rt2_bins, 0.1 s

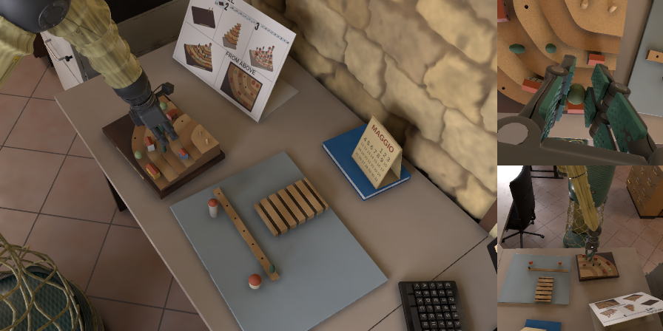R 686 -10 151, 25 -3 -97, -7 -100 1, 21. Base. Camera 427 -886 1217, 30 51 -81, 86 -51 0

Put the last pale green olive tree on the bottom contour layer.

0 122 143 127 128 129 122 255 128 128 128
